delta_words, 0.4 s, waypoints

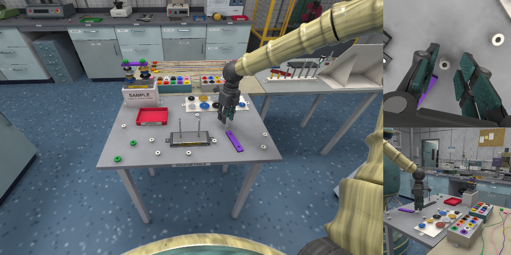R 166 538 654, 0 100 1, 85 0 53, 34. Camera 596, 0 68 73, 100 0 0

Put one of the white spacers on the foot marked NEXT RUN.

R left 1 down 30 near 1 tipaway 0
